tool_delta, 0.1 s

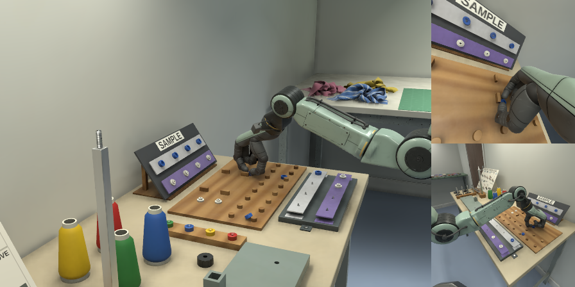R 95 461 1256, 0 100 1, -59 -1 81, 4, tips 22 38 129, 25 68 131, 8 53 89, -13 48 79. Camera 1272, 0 28 96, 100 1 0

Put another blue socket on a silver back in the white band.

R500499494500500500496t501504498i501496498m500500496r500500496
